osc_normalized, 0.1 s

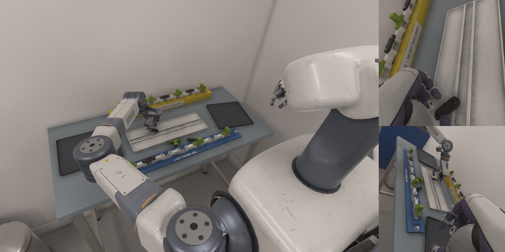R 418 -410 201, 13 22 -97, 48 84 26, 15, tips 15 26 124, 15 67 125, 6 44 74, -10 40 66, -21 39 59. L 678 66 18, -9 9 -99, -57 81 13, 16, tips 17 -25 107, 17 -69 108, 6 -44 74, -10 -40 66, -21 -39 59. Base. Camera -21 321 712, 62 -41 -67, -49 -87 8

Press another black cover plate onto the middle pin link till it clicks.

[0.000, 0.000, 0.000, 0.000, 0.000, 0.000, 0.70, 0.000, 0.000, 0.000, 0.000, 0.000, 0.000, 0.000, 0.000, 0.000, 0.000, 0.000, 0.000, 0.000, 0.000, 0.000, -0.005, 0.002, -0.021, 0.000, 0.000, 0.000, 0.65, 0.000, 0.000, 0.000, 0.000, 0.000, 0.000, 0.000, 0.000, 0.000, 0.000, 0.000, 0.000, 0.000, 0.000, 0.000, 0.000, 0.000, 0.000]
